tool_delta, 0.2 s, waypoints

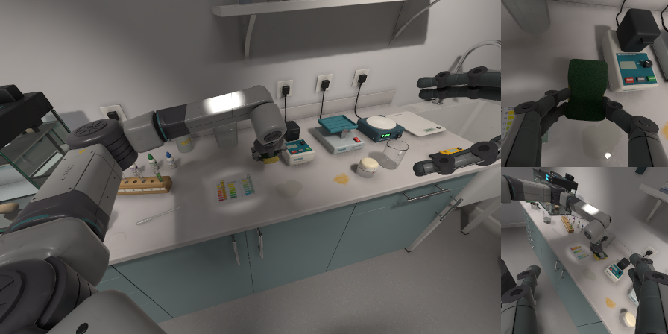R 243 147 250, -72 45 53, 40 -36 84, 126, tips 0 -75 146, 12 74 147, -12 74 147. L 41 430 572, 5 82 57, 99 -12 9, 39, tips 0 29 146, 12 -27 148, -12 -27 147. Camera 1444, -4 65 76, 100 6 0

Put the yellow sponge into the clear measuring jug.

R500500500 L514496495501501495485t500494499i500504499m500505499
